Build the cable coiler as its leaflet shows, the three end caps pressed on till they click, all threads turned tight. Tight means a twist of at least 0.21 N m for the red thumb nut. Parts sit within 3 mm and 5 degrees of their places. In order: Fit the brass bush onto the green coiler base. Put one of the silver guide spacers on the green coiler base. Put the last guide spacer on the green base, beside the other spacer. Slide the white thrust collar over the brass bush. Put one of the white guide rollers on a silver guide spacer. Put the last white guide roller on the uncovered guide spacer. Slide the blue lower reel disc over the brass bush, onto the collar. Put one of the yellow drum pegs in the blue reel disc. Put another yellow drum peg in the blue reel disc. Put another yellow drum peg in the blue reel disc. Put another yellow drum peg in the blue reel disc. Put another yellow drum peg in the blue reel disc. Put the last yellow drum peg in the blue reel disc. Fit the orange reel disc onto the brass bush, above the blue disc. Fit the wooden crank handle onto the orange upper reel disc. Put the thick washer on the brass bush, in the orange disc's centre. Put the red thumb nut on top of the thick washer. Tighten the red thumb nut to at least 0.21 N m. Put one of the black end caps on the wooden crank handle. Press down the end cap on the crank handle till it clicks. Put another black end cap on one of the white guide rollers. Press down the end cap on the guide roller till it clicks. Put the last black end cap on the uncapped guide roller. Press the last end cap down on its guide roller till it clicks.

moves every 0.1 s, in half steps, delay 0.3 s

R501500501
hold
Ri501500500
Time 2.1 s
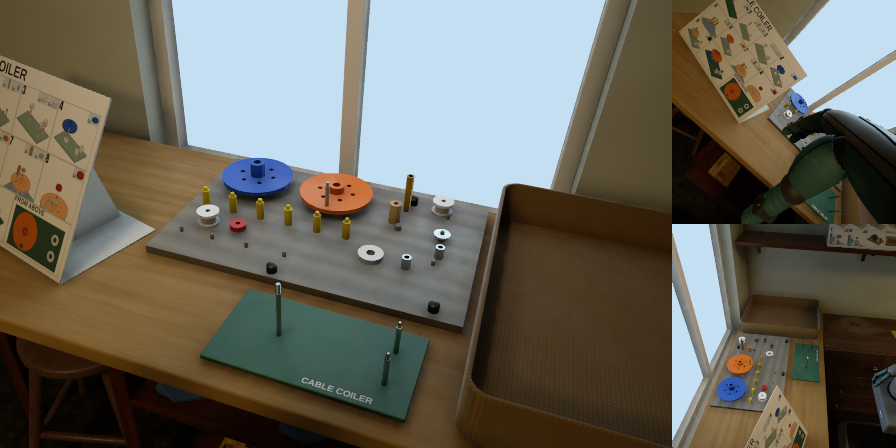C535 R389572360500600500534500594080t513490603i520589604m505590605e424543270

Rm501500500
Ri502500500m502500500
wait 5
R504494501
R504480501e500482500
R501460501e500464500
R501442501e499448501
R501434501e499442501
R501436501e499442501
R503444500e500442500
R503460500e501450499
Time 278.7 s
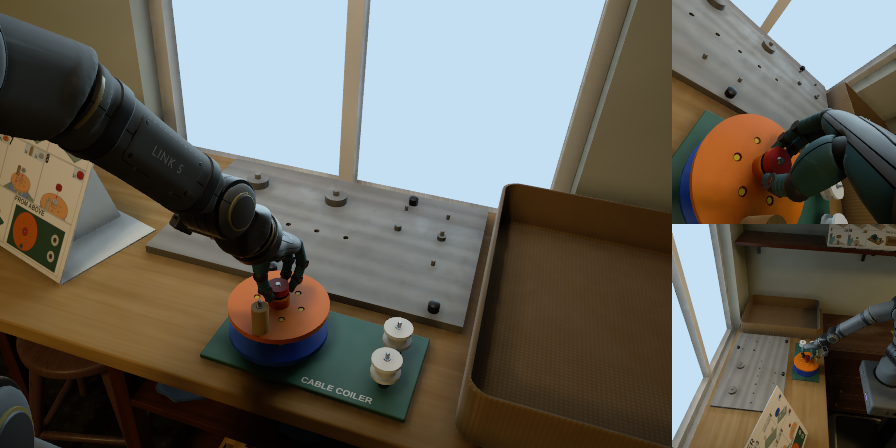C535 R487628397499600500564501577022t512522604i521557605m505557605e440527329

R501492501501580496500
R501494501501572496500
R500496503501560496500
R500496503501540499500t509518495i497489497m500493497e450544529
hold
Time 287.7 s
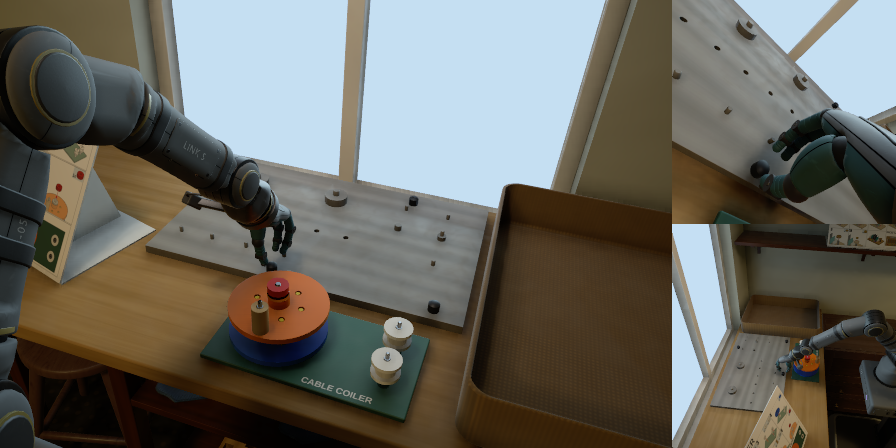C535 R481640432500600500551500586027t513520604i520559606m505559605e442544354

R499528501t500502500i500496500m500497500
R499536501t500505500i500494500m500495500
R500534500i500494500m500495500
R500524500t500504500i500494500m500495500
Rt500503500i500494500m500495500
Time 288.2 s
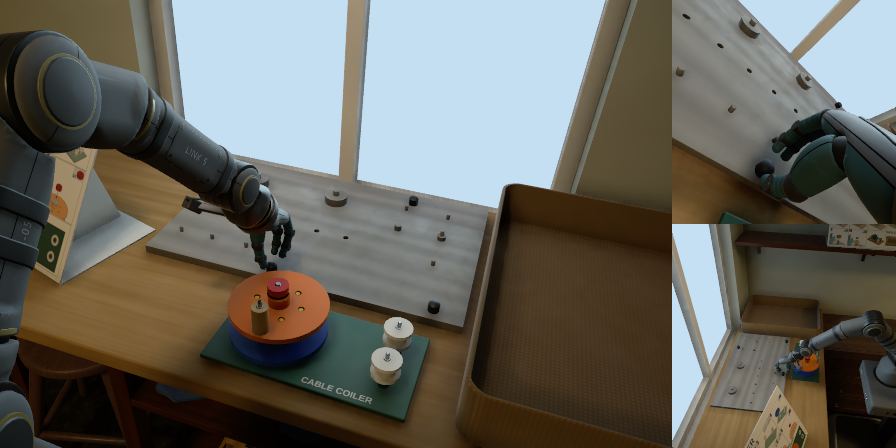C535 R481642432500600500551500586024t513520604i520557606m505558605e443545355

Rt500503500i500494500m500495500
Rt500501500i500493499m500495499
Ri500498499m500499499
Rt500506499i499498499m500498499
Rt500509498
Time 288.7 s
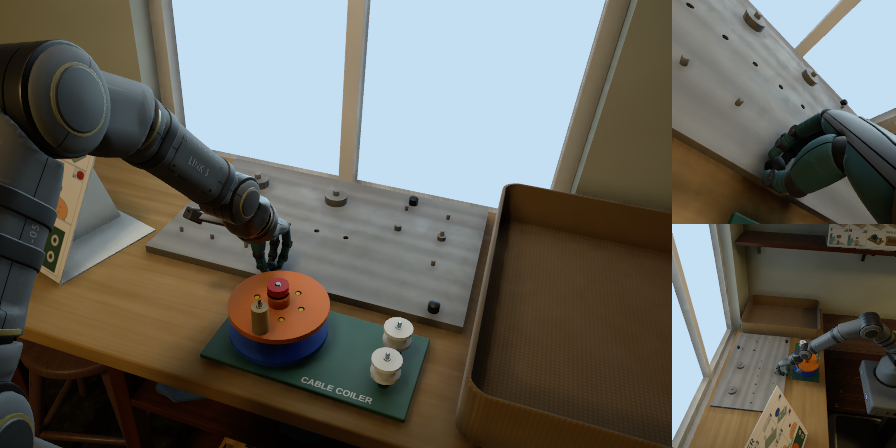C535 R481646432500600500551500586012t513525605i520549606m505551606e444547356

Ri499497499m500497499
R501496499m500496499
R501484499i500496499
R501466496500498500500t501507498
R502442483500492500500
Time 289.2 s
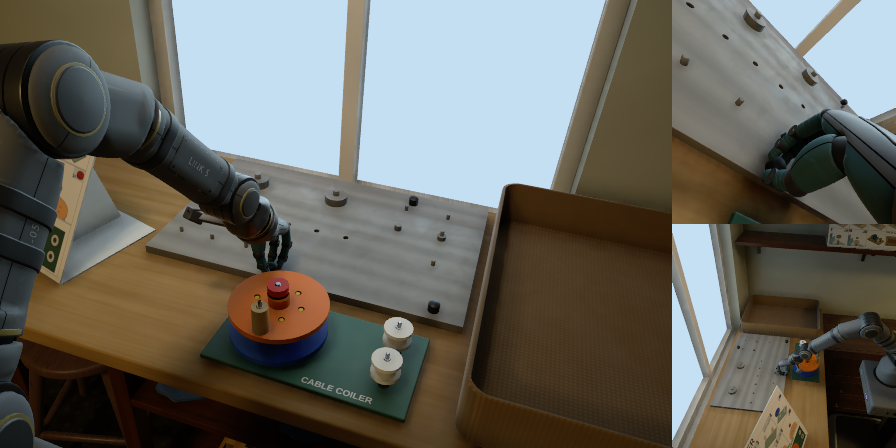C535 R481646432500600500551500586011t513526604i520548605m506551605e444547357

R505422463500484500500
R507414438500472500500
R507414415501460501500
R508418397500452500500
R507420385500448500500e554444357
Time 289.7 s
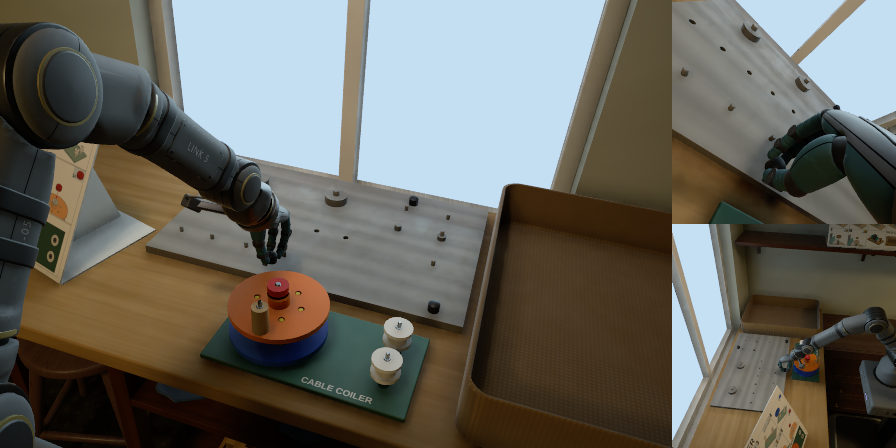C535 R481639430500600500548500588010t513526604i521547606m506551606e445542352

R506426375500446500500e521454362
R501436368500446500500
R497450367500450500500
R494464373501454501500
R495484395501466501500
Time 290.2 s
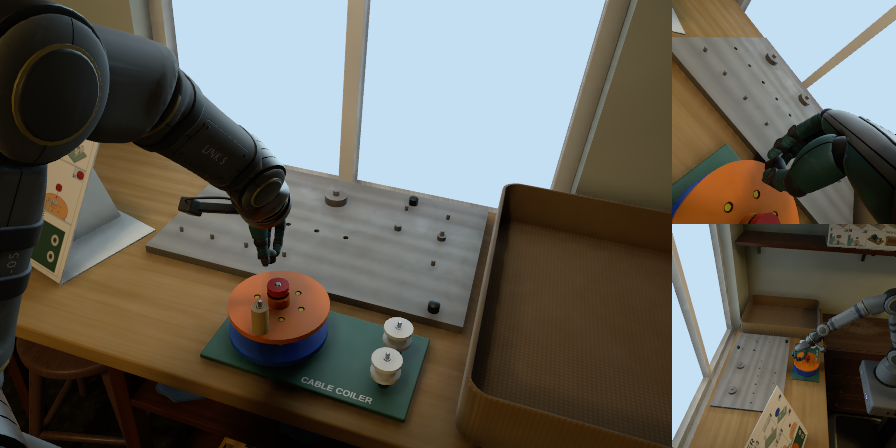C535 R483622408500600500518500598010t513526604i521547606m506551606e456530327

R496502424501478501500
R498508456
hold
hold
hold
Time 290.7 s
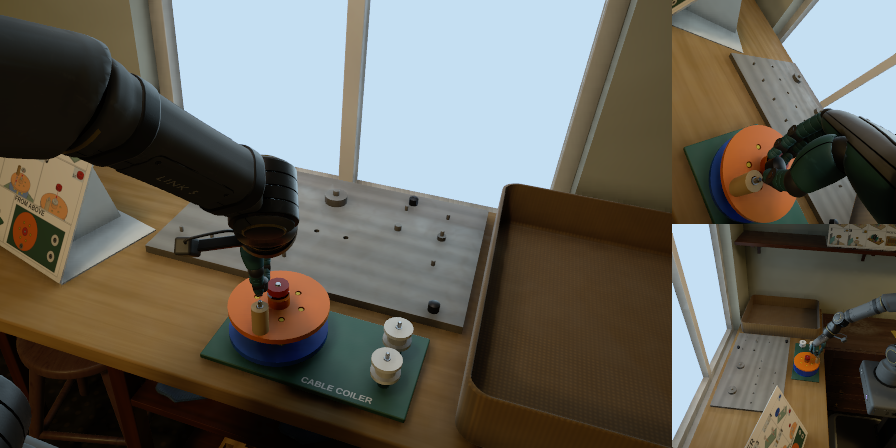C535 R482618387500600500493500600010t513526604i521547606m506551606e446525313

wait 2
R501504499500500503500
R503506497500500506500
R503508497502500507500
R503510500
R501510501
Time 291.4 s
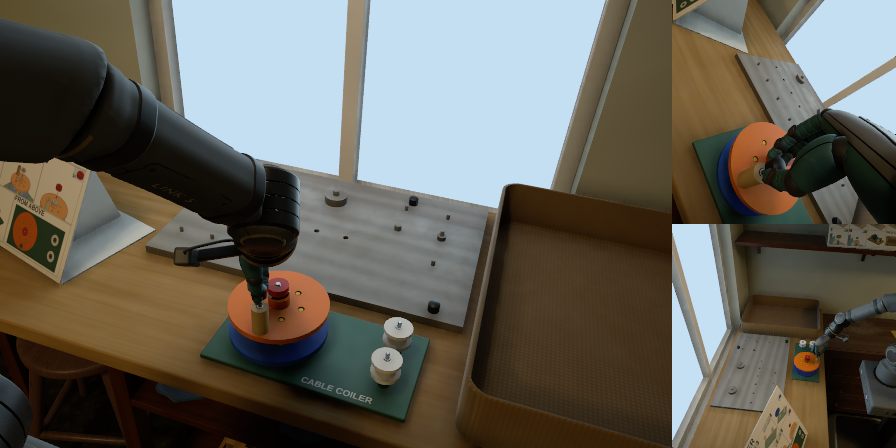C535 R482618385499600500492500600010t513526604i521547606m506551606e445524313

R501510501
R500510500
R500510500
hold
hold
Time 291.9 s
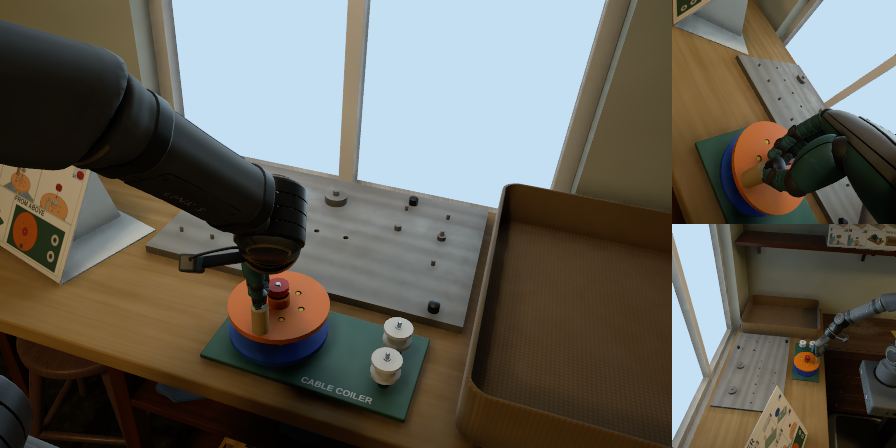C535 R482620385496600501492499600010t513526604i521547606m506551606e448525313

hold
hold
R501502499
R501504499
hold
R500504500t501505499i499498499
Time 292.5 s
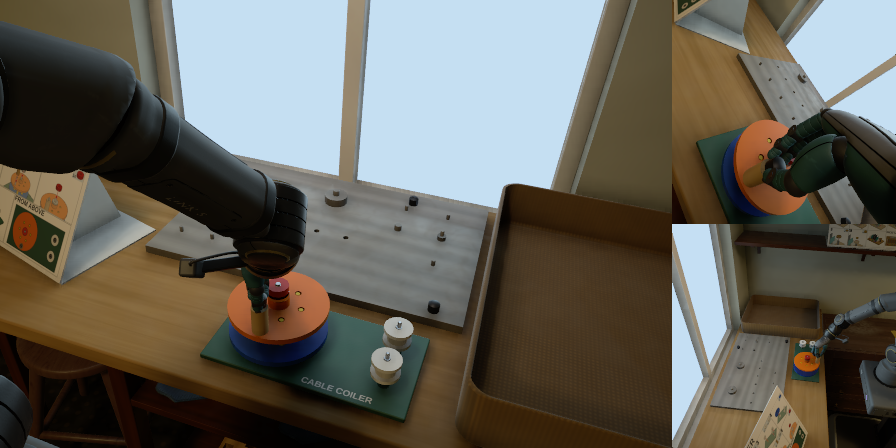C535 R482622385496600501492499600010t513526604i521547606m506551606e449525313

R500502500t500502500i500499500m500499500
Rt500499500i500501500m500501500
Rt500499500i500501500m500502500
Rt500498500i500502500m500502500
Rt500498500i500503500m500503500
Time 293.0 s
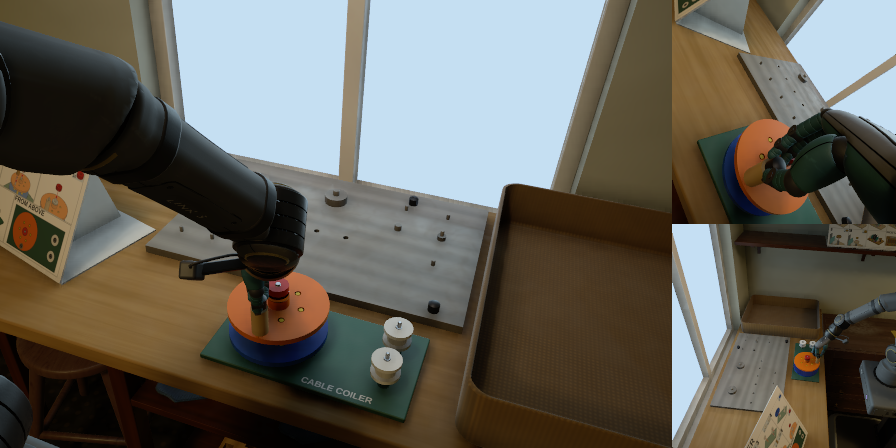C535 R482622384496600501492499600011t514525605i520548606m506550606e449525313

Rt500495500i500507500m500506500
Rt500497500i500508500m500505500
Rt500499500m500503500
hold
Ri499501500
